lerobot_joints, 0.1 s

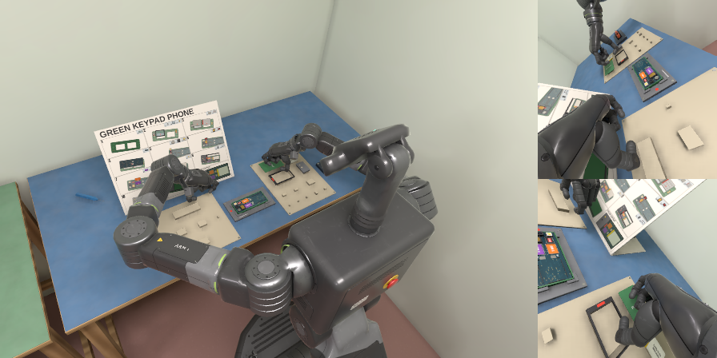R joints 45 38 -43 96 55 -67 7, 528 -167 31, -4 5 -100, 84 54 -1, 22, tips 16 21 107, 17 72 107, 6 44 74, -9 40 66, -22 39 59. L joints 78 38 -89 73 114 -58 -61, 533 144 32, 0 0 -100, -9 100 0, 29, tips 16 -16 107, 16 -78 108, 6 -44 74, -10 -40 66, -22 -39 60. Torso joints 294. Base. Camera -211 437 1015, 53 -41 -74, -54 -84 9
{"right_j1.pos": 45.0, "right_j2.pos": 38.3, "right_j3.pos": -43.3, "right_j4.pos": 96.1, "right_j5.pos": 54.6, "right_j6.pos": -67.5, "right_j7.pos": 6.9, "right_grip.pos": 23, "right_thumb_x.pos": 16.5, "right_thumb_y.pos": 21.3, "right_thumb_z.pos": 106.7, "right_index_x.pos": 16.8, "right_index_y.pos": 72.2, "right_index_z.pos": 107.3, "right_middle_x.pos": 6.2, "right_middle_y.pos": 43.7, "right_middle_z.pos": 73.8, "right_ring_x.pos": -9.5, "right_ring_y.pos": 40.4, "right_ring_z.pos": 65.8, "right_little_x.pos": -21.5, "right_little_y.pos": 39.0, "right_little_z.pos": 59.2, "left_j1.pos": 78.5, "left_j2.pos": 37.8, "left_j3.pos": -89.1, "left_j4.pos": 73.0, "left_j5.pos": 114.2, "left_j6.pos": -57.9, "left_j7.pos": -61.4, "left_grip.pos": 31, "left_thumb_x.pos": 15.6, "left_thumb_y.pos": -16.3, "left_thumb_z.pos": 106.8, "left_index_x.pos": 16.1, "left_index_y.pos": -77.9, "left_index_z.pos": 107.9, "left_middle_x.pos": 6.2, "left_middle_y.pos": -43.5, "left_middle_z.pos": 73.8, "left_ring_x.pos": -10.0, "left_ring_y.pos": -40.2, "left_ring_z.pos": 66.0, "left_little_x.pos": -21.7, "left_little_y.pos": -39.2, "left_little_z.pos": 59.6, "t1.pos": 294.4, "forward.pos": 0.0, "left.pos": 0.0, "turn_left.pos": 0.0}

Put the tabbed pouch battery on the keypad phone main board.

{"right_j1.pos": 43.1, "right_j2.pos": 40.3, "right_j3.pos": -41.2, "right_j4.pos": 96.7, "right_j5.pos": 43.8, "right_j6.pos": -68.9, "right_j7.pos": 21.6, "right_grip.pos": 23, "right_thumb_x.pos": 16.4, "right_thumb_y.pos": 20.9, "right_thumb_z.pos": 106.7, "right_index_x.pos": 16.5, "right_index_y.pos": 72.2, "right_index_z.pos": 107.2, "right_middle_x.pos": 6.2, "right_middle_y.pos": 43.8, "right_middle_z.pos": 73.9, "right_ring_x.pos": -9.5, "right_ring_y.pos": 40.2, "right_ring_z.pos": 65.5, "right_little_x.pos": -21.3, "right_little_y.pos": 39.5, "right_little_z.pos": 59.1, "left_j1.pos": 78.5, "left_j2.pos": 37.7, "left_j3.pos": -89.1, "left_j4.pos": 73.0, "left_j5.pos": 114.2, "left_j6.pos": -57.9, "left_j7.pos": -61.4, "left_grip.pos": 31, "left_thumb_x.pos": 15.4, "left_thumb_y.pos": -16.9, "left_thumb_z.pos": 106.6, "left_index_x.pos": 15.7, "left_index_y.pos": -77.4, "left_index_z.pos": 107.9, "left_middle_x.pos": 6.3, "left_middle_y.pos": -43.1, "left_middle_z.pos": 73.6, "left_ring_x.pos": -10.0, "left_ring_y.pos": -40.1, "left_ring_z.pos": 66.1, "left_little_x.pos": -21.4, "left_little_y.pos": -38.8, "left_little_z.pos": 59.4, "t1.pos": 294.4, "forward.pos": 0.1, "left.pos": -0.2, "turn_left.pos": 0.0}
